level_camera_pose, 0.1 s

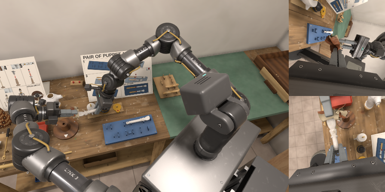R -193 817 523, -43 89 -16, -33 1 94, 14. L -288 796 491, 88 38 29, 35 -92 14, 2. Base. Camera 1047, 4 80 60, 100 -5 0
R452704381457589484467501594014 L428699373588538529535408514002 B500500500

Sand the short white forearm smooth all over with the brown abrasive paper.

R452704381456588483467501594000 L429699372588538530535408514000
